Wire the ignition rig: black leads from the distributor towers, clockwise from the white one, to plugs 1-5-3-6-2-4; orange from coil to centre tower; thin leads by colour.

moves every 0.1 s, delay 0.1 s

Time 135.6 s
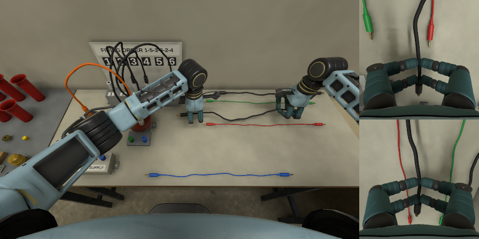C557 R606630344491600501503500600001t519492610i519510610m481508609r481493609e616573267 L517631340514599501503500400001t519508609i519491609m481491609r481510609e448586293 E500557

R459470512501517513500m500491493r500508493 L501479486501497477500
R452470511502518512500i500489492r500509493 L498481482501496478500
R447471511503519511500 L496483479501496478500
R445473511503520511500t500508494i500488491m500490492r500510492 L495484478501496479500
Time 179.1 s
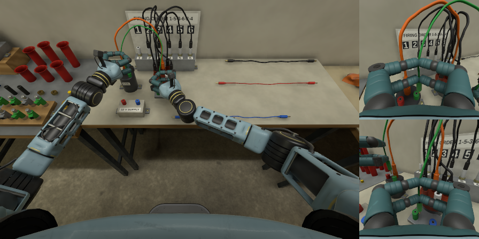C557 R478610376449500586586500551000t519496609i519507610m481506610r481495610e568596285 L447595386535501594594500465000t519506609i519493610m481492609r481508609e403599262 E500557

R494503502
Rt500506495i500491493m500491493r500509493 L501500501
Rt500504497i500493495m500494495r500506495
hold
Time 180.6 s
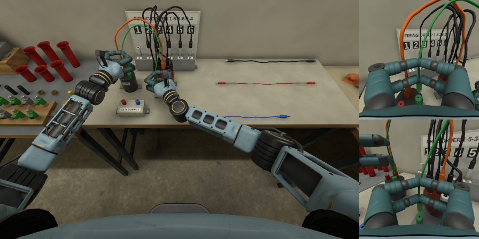C557 R474612378450500587587500550000t519495609i519507610m481506610r481495610e563596286 L447596389535500594594500465000t519506609i519493610m481492609r481508609e404599264 E500557

R500507498 L499503496
R500508498 L499505496
R500507498 L499505497
R501506498 L500505498
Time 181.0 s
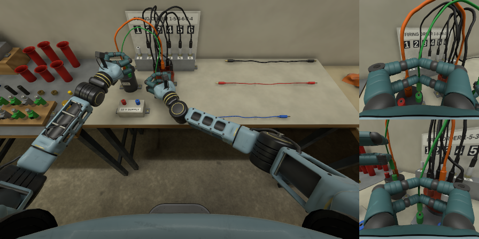C557 R474614378450500587587500550000t519495609i519507610m481506610r481495610e562597285 L446598388535500594594500465000t519506609i519493610m481492609r481508609e404599263 E500557

R501505499 L501505499
R501504499 L502505499
R501504500 L502504499
hold
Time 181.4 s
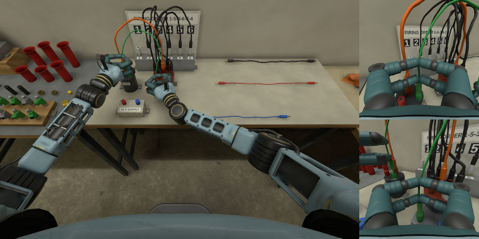C557 R474616378450500587587500550000t519495609i519507610m481506610r481495610e561597285 L446600388535500594594500465000t519506609i519493610m481492609r481508609e404600263 E500557

Rm500493495r500507495 L501501499
Rt500505496i500492494m500492494r500508494
Rt500506495i500491493m500491493r500509493
Rt500507495i500490492m500490492r500510492
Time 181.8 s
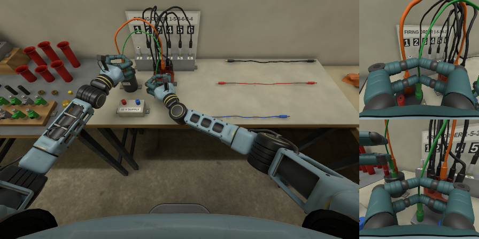C557 R474616378450500587587500550000t519495609i519507610m481506610r481495610e560597285 L446600389535500594594500465000t519506609i519493610m481492609r481508609e404600264 E500557

R501501499t500508494i500488491m500488491r500512491 L501501500
R501505500i500488490m500488490r500512490 L501504501
R500509501 L501509502
R500513502 L501513503
R500513502 L501514503
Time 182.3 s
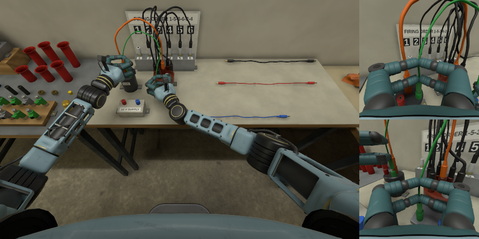C557 R474618378450500587587500550000t519496609i519507610m481506609r481495609e560597285 L446601389535500594594500465000t519506609i519493610m481492609r481508609e404600264 E500557

R501515502 L501515502
R500514503 L500516503t500496497i500506496m500504497r500496497
R500513503499500499500 Lm500505496r500495496
R500513503m500488491 Li500507495m500506496r500494496
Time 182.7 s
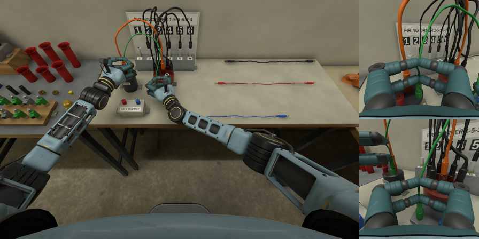C557 R474620381450499587587500550000t519496609i519507610m481506609r481495609e556597287 L446604391535499594594500465000t519506609i519493610m481493609r481507609e405600267 E500557

Lt500495496m500506495
Li500508494m500507495r500493495
Lt500494496i500509494
Li500509493m500508494r500492494
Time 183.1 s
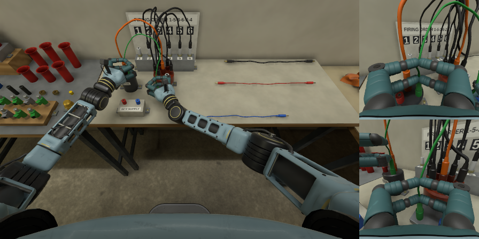C557 R473620381450500587587500550000t519496609i519507610m481506609r481495609e556597288 L446604391535499594594500465000t519505609i519493609m481493609r481507609e405600268 E500557

Lt500494495i500510493m500509493
Lt500493495i500510492r500491493
R501509502 L500508503i500511492
R501506501 L501505502499500500500t500493494i500511491m500510492r500490492
R501502500 L501502501
